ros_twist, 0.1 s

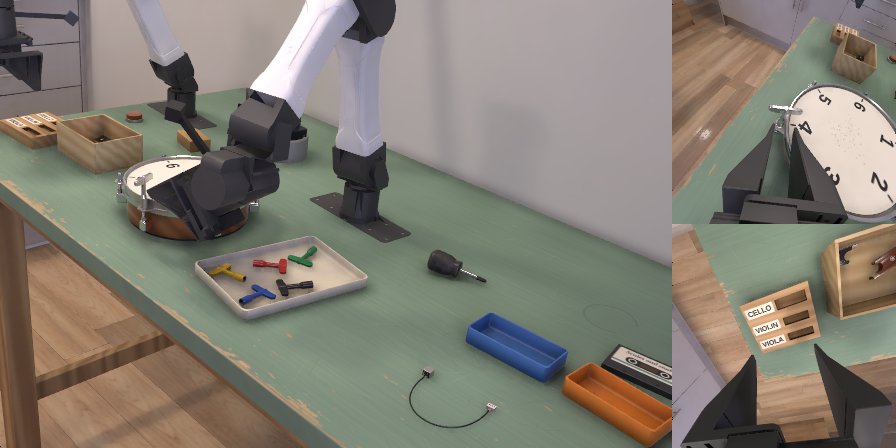R 397 -296 117, -3 0 -100, -1 100 0, 75. L 407 222 92, 28 -76 -58, -93 -36 2, 24. Camera 938 1169 568, -62 -65 -43, -75 65 10

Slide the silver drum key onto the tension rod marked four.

right_twist: {linear: {x: 0.000, y: 0.000, z: 0.000}, angular: {x: 0.00, y: 0.00, z: 0.00}}
right_gripper: {position: 0.075}
left_twist: {linear: {x: -0.029, y: 0.093, z: 0.103}, angular: {x: 0.00, y: -0.03, z: 0.01}}
left_gripper: {position: 0.032}
